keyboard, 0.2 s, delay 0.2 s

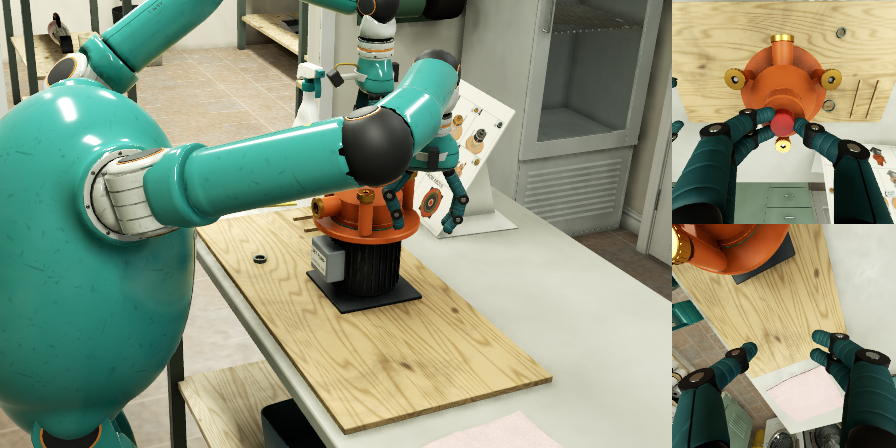R 158 588 1309, 0 100 -1, 100 0 6, 59, tips 0 -39 145, 12 38 147, -12 37 147. L 78 521 1482, 1 100 0, -37 0 93, 18, tips 0 18 144, 12 -17 146, -12 -17 146. Base. Camera 813, 2 42 91, 100 -4 0

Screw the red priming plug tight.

L> d1 f1 i1 e23 x15 index 0 1 0
